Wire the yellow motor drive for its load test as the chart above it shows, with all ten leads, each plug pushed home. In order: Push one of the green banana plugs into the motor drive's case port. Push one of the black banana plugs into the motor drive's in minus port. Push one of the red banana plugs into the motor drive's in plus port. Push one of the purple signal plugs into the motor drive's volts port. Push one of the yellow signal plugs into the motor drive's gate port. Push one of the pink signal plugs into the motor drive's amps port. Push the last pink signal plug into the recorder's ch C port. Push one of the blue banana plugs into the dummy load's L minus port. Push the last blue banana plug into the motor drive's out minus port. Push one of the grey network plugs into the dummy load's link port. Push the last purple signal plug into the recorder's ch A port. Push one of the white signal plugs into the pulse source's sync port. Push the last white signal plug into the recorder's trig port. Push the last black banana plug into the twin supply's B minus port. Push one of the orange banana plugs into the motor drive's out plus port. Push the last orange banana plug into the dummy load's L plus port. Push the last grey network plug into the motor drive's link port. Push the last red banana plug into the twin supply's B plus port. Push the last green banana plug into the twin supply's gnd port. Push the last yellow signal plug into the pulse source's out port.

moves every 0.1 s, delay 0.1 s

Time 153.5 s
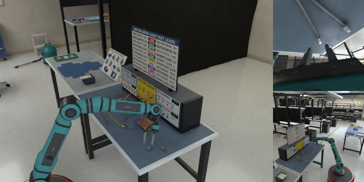C527 R514759553482582446595500468044

R499499500
hold
hold
hold
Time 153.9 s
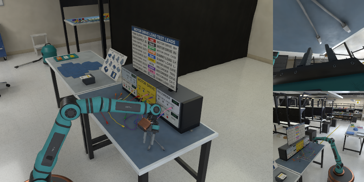C527 R514759553482582446595500468044

R506504497500499500500
R512509493500498500500
R514515492500497500500
R511517494
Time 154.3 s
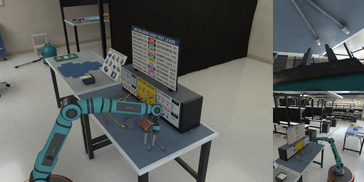C527 R516760552482582445595500469044

R508513496
R506507497
R506501497
R506498498
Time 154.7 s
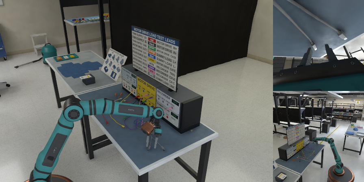C527 R519765551483582445596501471044

R506497498
R507498498
R506499498
R505499498
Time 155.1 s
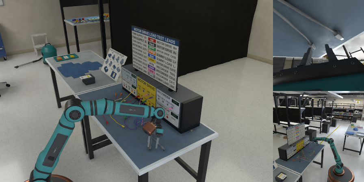C527 R521764550483582445596500471044

R500491500
R493483502
R486479504
R482481505
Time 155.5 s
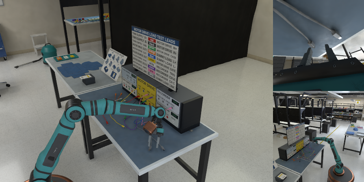C527 R521762550483582445596500471044

R485488504
hold
hold
hold
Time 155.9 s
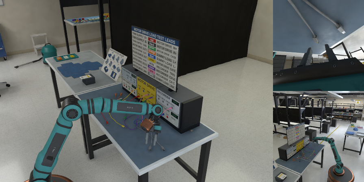C527 R518759551483582445596500471044

hold
R499499501496500501494
R500501502491499502500
R501504504485499504500
R501506505480498506500
